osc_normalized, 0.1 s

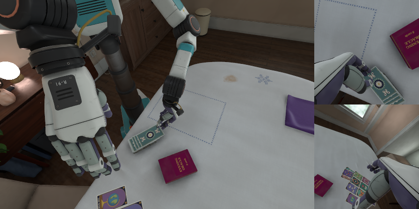R 633 14 414, 0 0 -100, 100 0 0, 93, tips 15 -10 122, 21 103 119, 4 105 123, -13 105 119, -28 101 98. L 455 138 65, 15 -75 -64, 15 -62 77, 15, tips 16 -32 122, 24 -62 123, 7 -63 123, -9 -32 78, -18 -33 71. Camera 773 94 659, -60 8 -80, 27 96 -10

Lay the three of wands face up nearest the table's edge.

[0.000, 0.000, 0.000, 0.000, 0.000, 0.000, -1.00, 0.000, 0.000, 0.000, 0.000, 0.000, 0.000, 0.000, 0.000, 0.000, 0.000, 0.000, 0.000, 0.000, 0.000, 0.000, -0.010, 0.041, -0.027, -0.043, -0.020, 0.007, 0.68, 0.000, 0.000, 0.000, 0.000, 0.000, 0.000, 0.000, 0.000, 0.000, 0.000, 0.000, 0.000, 0.000, 0.000, 0.000]
